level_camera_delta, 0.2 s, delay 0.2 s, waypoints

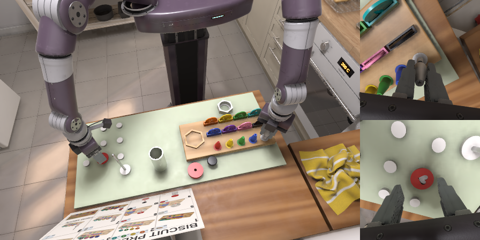R -343 709 310, 0 100 -1, 66 0 -75, 58. L 270 700 370, 0 100 0, 83 -1 -56, 20. Base. Camera 776, -5 85 53, 100 6 0

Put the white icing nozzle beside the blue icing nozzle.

R500500501500499500500 L500506500500499500496 B499500500
